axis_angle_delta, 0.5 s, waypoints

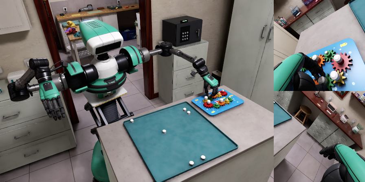R 358 -382 1148, 0 0 -100, 100 -8 0, 96, tips 15 -12 123, 21 106 124, 4 106 125, -13 107 122, -28 104 102. L 518 510 925, 1 1 -100, -98 -20 -1, 11, tips 15 -32 124, 24 -58 126, 6 -57 125, -10 -42 57, -22 -42 52. Base. Camera 1177 -467 1665, -72 45 -52, 57 82 -7

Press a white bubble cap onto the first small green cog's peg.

right position: 0.1 0.1 0.0; rotation: -0.60 0.80 0.05 0.1
left position: 0.0 0.0 0.0; rotation: -0.19 0.98 -0.04 0.5; gripper: 0.0; thumb: 0.3 -2.8 -1.1; index: -0.3 1.5 -0.6; middle: 0.0 1.1 -0.5; ring: 0.0 0.0 0.0; little: 0.0 0.0 0.0
base: 0.0 0.0 0.0
